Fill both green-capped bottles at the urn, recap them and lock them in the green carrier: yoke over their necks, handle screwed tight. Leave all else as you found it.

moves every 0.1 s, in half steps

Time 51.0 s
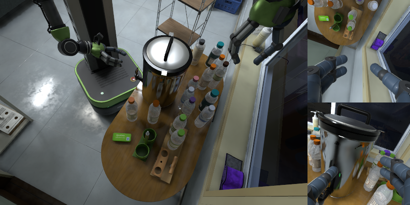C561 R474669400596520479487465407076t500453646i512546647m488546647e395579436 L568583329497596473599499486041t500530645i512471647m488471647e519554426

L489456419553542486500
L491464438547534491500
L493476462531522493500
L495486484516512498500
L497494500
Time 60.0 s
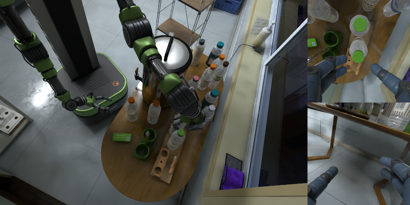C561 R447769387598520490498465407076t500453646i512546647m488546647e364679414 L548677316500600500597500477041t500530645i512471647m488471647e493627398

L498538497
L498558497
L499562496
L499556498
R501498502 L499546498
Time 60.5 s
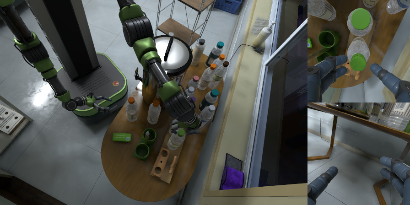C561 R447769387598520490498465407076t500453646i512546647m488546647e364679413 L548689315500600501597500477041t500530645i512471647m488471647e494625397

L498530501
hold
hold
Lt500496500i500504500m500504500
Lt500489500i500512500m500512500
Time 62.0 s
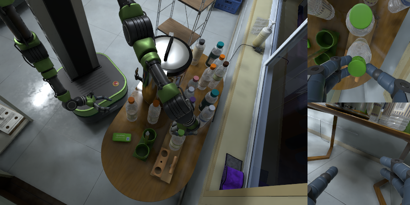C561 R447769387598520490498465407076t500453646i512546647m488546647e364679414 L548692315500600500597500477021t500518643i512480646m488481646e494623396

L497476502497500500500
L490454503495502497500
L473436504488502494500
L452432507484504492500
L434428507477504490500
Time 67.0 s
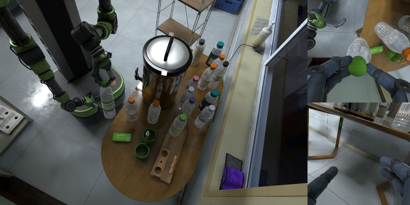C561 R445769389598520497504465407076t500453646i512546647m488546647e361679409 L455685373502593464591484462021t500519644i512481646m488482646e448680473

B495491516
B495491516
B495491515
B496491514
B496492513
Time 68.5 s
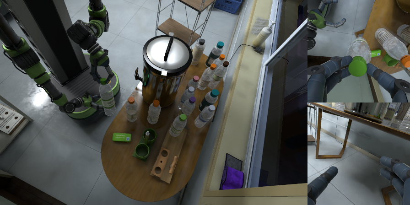C561 R442769391598520508515465408076t500453646i512546647m488546647e356679403 L453685377506593464595484473021t500519644i512481646m488482646e436680476

B497493512
B497494509
hold
hold
hold
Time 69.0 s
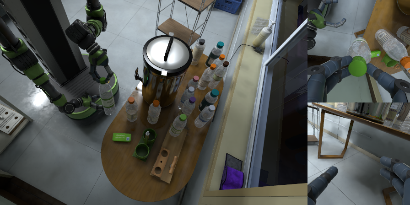C561 R441769392598520510517465408076t500453646i512546647m488546647e354679401 L453685378507593465595484475021t500519644i512481646m488482646e433680476

L500514523
L498530545
L499554570
L502572583
L509590582
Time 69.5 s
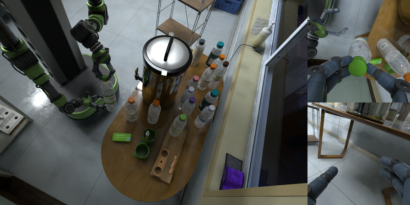C561 R441769392598520510517465408076t500453646i512546647m488546647e355679401 L453694389507593465595484475021t500519644i512481646m488482646e433679490

L514600576
L519608562
L521616552
L521620539
L521624529
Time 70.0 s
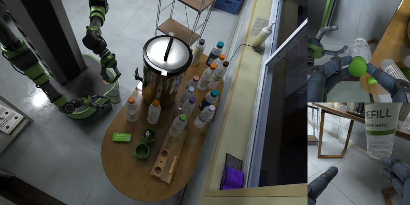C561 R441769392598520510516465408076t500453646i512546647m488546647e355679401 L458719401506593465595484475021t500519644i512481646m488482646e430675510

L516624520
L512626511
L502626503
L498622497
L491604495
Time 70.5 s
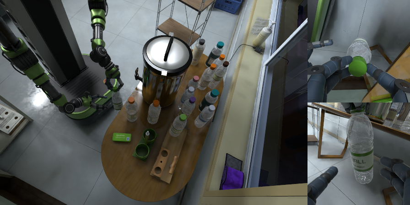C561 R441769392598520510517465408076t500453646i512546647m488546647e354679401 L459746402507593465595484475021t500519644i512481646m488482646e429675510

L489578496
L490546497
hold
hold
hold
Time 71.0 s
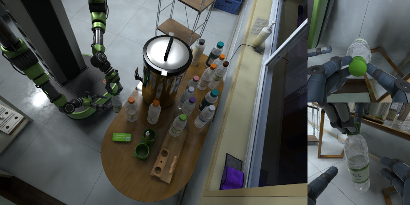C561 R441769392598520510517465408076t500453646i512546647m488546647e354679401 L458754402507593465595484475021t500519644i512481646m488482646e430676507

hold
R522508505499498496500
R546516509498498494500
R566518512498498494500
R567514513499498496500
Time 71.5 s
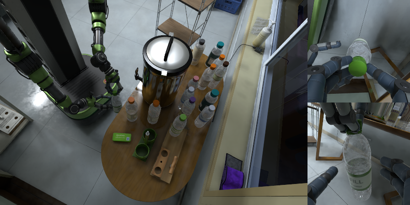C561 R448771393598517510516463408076t500453646i512546647m488546647e361680395 L458754402507593465595484475021t500519644i512481646m488482646e430676507

R561506513
R554502510
R535500508
hold
R504498502
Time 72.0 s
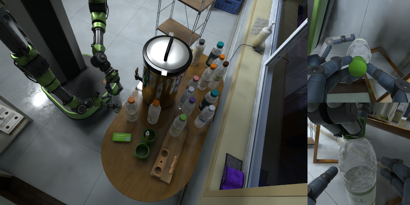C561 R457772395598516511516463408076t500453646i512546647m488546647e371680390 L458754402506593465595484475021t500519644i512481646m488482646e430676507

Rt500504500i500496500m500496500
hold
Rt500504500i500496500m500496500
Rt500505500i500495500m500495500
Rt500505500i500495500m500495500
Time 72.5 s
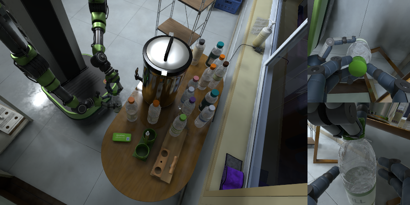C561 R457772395598516511516463409066t500458646i512541647m488541647e371680390 L458754402506593465595484475021t500519644i512481646m488482646e430676507

Rt500505500i500495500m500495500
Rt500505500i500495500m500495500 Lt500478491i500522490m500520491
Rt500505500i500495500m500495500
Rt500505500i500495500m500495500
Rt500500499i500495500m500499500
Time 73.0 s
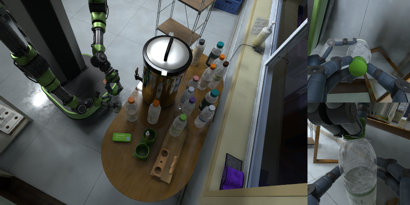C561 R457772395598516511516463409056t500463646i512536647m488536647e371680390 L458754402507593464595484475021t500520644i512481646m488482645e430676507

Rt500504499i500497499m500497499
Rt500511498i500493499m500492499
Rt500518497i500489498m500488498
Rt500518496i500488498m500487498
Rt500518496i500486497m500486497
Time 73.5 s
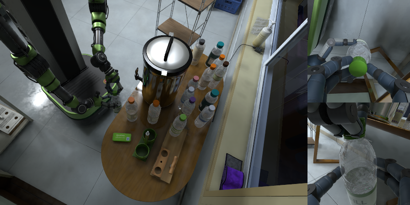C561 R457772395598516511516463409051t500466645i512534647m488535647e371680390 L458754402507593464595484475021t500520644i512481646m488482645e430676507

L500500500
hold
hold
L500500500499486506500
L500500500499472511500
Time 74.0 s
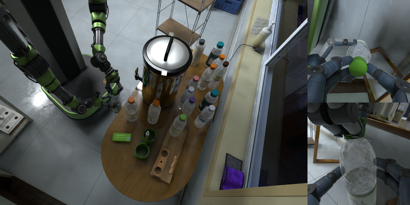C561 R457772395598516511516463409050t500466645i512534646m488534646e371680390 L458754402506593464597485478021t500520644i512482645m488482645e430676507

L498500501498460517500
L498500501497456518500
L498500501497454518500
L498500501497454518500
L498498501498452520500
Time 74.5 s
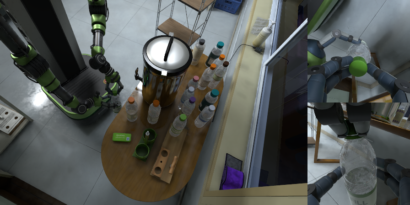C561 R457772395598516512517463409050t500467645i512534646m488535646e371680390 L458754402506593464599498510020t500520644i512482645m488483645e431677503

L500498500496450521500
L500500503495428529500
L500500503493406539500
L500500503492388545500
L497500502492382547500t500482493i500517493m500514494
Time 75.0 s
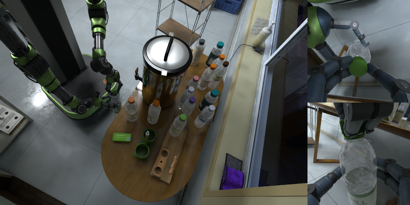C561 R457772395598516511517463409050t500467645i512534646m488534646e371680390 L458754402505592462572523565020t500520644i512482645m488483645e431679496

L497500502493382549500t500484495i500515494m500512496
L497500502493382549500
L497500502490382549500
L498500501490382549500
L497500500490382549500
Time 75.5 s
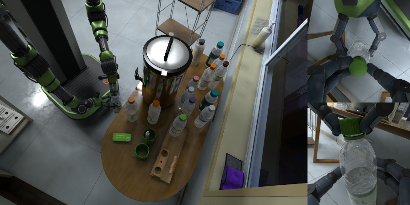C561 R457772395598516511517463409050t500467645i512534646m488534646e371680390 L457754402506592461485540591021t500520645i512481645m488482645e430679489

L497498500490382549500
L497498500490382549500t500481493i500517493m500515495
L497498500490382549500t500478491i500519492m500517493
L497500500490382549500t500476489i500521491m500519492
R498500501 L497500500490382549500t500481493i500517493m500514495
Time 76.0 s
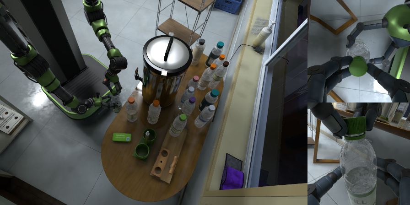C561 R457772395598516511516463409050t500467645i512534646m488534646e371680390 L457754402508592461416527546021t500520645i512481645m488483645e427679490

L497498500490382549500
L499498498489382547500t500479491i500519492m500516494
L499498498489380547500t500476489i500521491m500519492
L499498498489380547500t500478491i500519492m500517494
L499498498489380547500t500477490i500520491m500517493
